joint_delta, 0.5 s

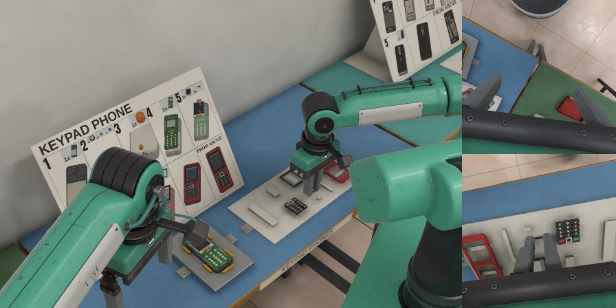R joints 76 97 -83 129 87 -84 52, 364 -471 44, 0 0 -100, 33 94 0, 15. L joints 110 30 -81 115 -66 99 -92, 434 70 267, 0 0 -100, 0 100 0, 110. Torso joints 525. Camera 61 505 987, 35 -68 -64, -89 -46 0

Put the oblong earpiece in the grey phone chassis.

R552309507468511432655499 L501500501500501501500500 T499
